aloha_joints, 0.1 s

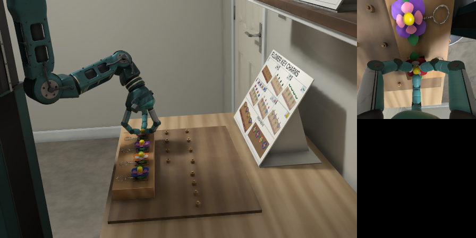R joints -53 -7 109 -39 -89 -108, 300 177 62, 0 0 -100, -92 38 0, 21, tips 0 -19 135, 16 9 136, -17 10 136. Torso joints 784. Base. Camera 707 -1031 592, -21 91 -36, 98 21 -5
[-0.923, -0.124, 1.894, -0.672, -1.561, -1.893, 0.14, 0.000, -0.019, 0.135, 0.016, 0.009, 0.136, -0.017, 0.010, 0.136, 0.784, 0.000, 0.000, 0.000]

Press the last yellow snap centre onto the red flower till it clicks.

[-0.923, -0.125, 1.894, -0.672, -1.561, -1.893, 0.16, 0.000, -0.021, 0.136, 0.017, 0.010, 0.136, -0.018, 0.010, 0.136, 0.784, 0.000, 0.000, 0.000]
